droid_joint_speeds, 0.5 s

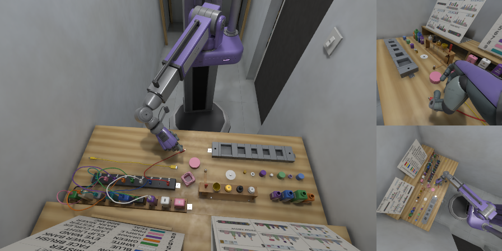R joints 34 78 126 47 -81 -55, 602 -190 98, -18 45 -87, 93 37 0, 12, tips 18 26 104, 17 70 105, 6 36 87, -9 32 79, -18 32 70. Torso joints 692. Base. Camera 1024 -173 891, -55 3 -83, 9 100 -2

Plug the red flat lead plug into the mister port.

[0.01, -0.23, 0.035, 0.03, 0.15, -0.18, 1.00, 0.002, 0.022, -0.009, 0.006, -0.026, -0.010, 0.000, -0.004, -0.010, 0.000, -0.003, -0.009, 0.002, -0.002, -0.007, 0.000, 0.000, 0.001, 0.000]
